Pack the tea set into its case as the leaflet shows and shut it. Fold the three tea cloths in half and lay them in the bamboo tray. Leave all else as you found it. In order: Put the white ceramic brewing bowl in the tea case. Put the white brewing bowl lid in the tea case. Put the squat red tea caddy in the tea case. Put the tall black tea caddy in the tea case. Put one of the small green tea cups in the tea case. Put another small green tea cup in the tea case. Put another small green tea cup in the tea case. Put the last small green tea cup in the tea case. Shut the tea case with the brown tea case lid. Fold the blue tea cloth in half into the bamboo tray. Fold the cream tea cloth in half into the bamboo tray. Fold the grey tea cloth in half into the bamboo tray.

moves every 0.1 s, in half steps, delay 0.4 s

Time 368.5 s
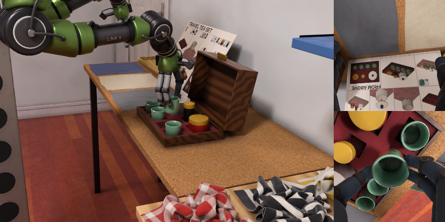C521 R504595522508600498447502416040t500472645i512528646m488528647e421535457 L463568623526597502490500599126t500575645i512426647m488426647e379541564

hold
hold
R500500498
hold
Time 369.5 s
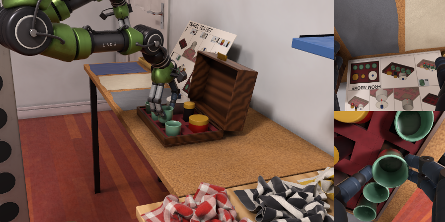C521 R501603523507600498438503422040t500472645i512528646m488528647e422534454 L463568623526597502490500599126t500575645i512426647m488426647e379541564

R498520498
R498520500
R498518500
hold
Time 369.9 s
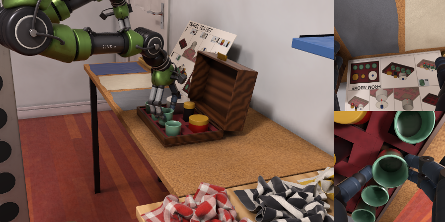C521 R501605522507600498438503422040t500472645i512528646m488528647e422534454 L463568623526597502490500599126t500575645i512426647m488426647e379541564

hold
hold
hold
hold
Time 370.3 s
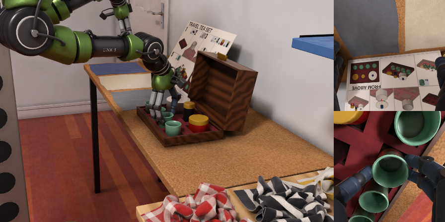C521 R501608523507600498438503422040t500472645i512528646m488528647e422535455 L463568623526597502490500599126t500575645i512426647m488426647e379541564

hold
R500500498
hold
R500502498
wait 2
Rt500508498i500493498m500493498
Rt500503500i500498500m500497500
Rt500499500i500501500m500501500
Rt500498500i500502500m500502500
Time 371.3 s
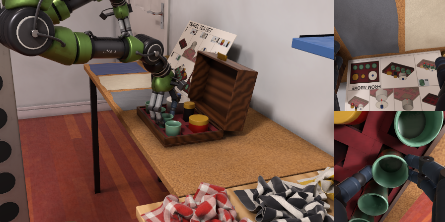C521 R501609522507600498438503422040t500471645i512528646m488528647e422535455 L463568623526597502490500599126t500575645i512426647m488426647e379541564

Rt500497500i500503500m500503500
Rt500496500i500504500m500504500
Rt500493500i500507500m500507500
hold
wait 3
